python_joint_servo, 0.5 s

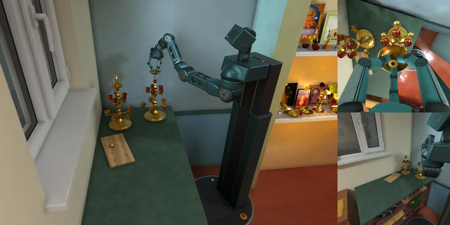R joints 76 83 59 30 -104 155, 286 -565 390, 8 -5 -100, -83 55 -9, 18, tips 0 -17 152, 14 8 151, -16 9 152. Torso joints 560. Base. Camera 948 925 1019, -40 -76 -51, -89 45 3
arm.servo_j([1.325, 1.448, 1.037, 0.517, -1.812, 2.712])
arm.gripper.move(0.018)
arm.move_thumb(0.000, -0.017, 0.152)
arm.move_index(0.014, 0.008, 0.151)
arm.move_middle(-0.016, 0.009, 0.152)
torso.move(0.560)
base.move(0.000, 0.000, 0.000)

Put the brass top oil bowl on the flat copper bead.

arm.servo_j([1.323, 1.419, 1.082, 0.510, -1.819, 2.711])
arm.gripper.move(0.003)
arm.move_thumb(0.000, -0.003, 0.145)
arm.move_index(0.005, -0.003, 0.145)
arm.move_middle(-0.004, -0.003, 0.144)
